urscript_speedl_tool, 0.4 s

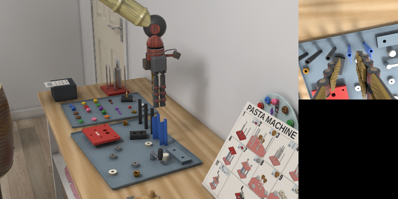R 23 574 1437, 3 100 2, 32 1 -95, 32. Base. Camera 745, 0 37 93, 100 1 0

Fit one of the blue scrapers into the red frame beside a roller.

speedl(in_tool([-0.001, 0.006, 0.037, 0.01, 0.00, 0.03]), a=5)
rq_move(192)
set_base([0.000, 0.000, 0.000])
